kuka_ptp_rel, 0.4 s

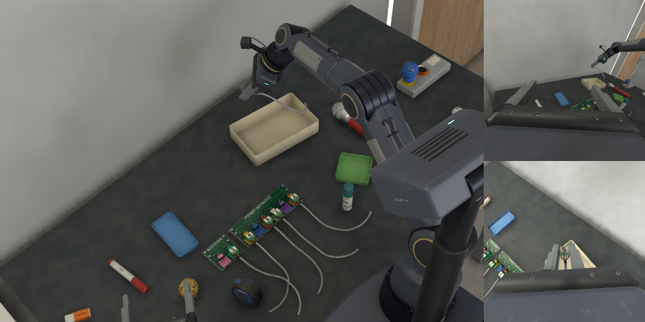R joints 1 52 -27 48 37 61 109, 716 -281 216, 44 39 -81, 66 -75 0, 19. L joints 51 0 1 130 81 75 40, 395 292 323, 80 -59 -9, -58 -81 6, 110. Torso joints 523. Base. Camera -221 543 1531, 47 -39 -79, -72 -69 -8

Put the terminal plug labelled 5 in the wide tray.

R: PTP_REL {A1 2.41, A2 6.41, A3 0.74, A4 -0.19, A5 0.02, A6 -4.24, A7 -2.82}
R: GRIP(9.4)
